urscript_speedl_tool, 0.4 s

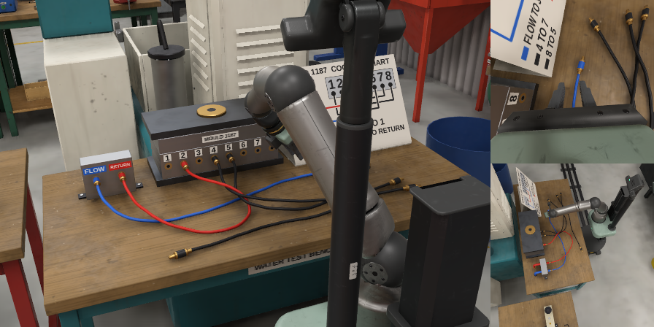R 127 688 1400, 48 82 30, 53 0 -85, 29. Camera 774, -1 46 89, 100 3 0

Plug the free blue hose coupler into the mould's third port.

speedl(in_tool([0.064, 0.046, 0.108, -0.31, 0.02, 0.45]), a=5)
rq_move(189)
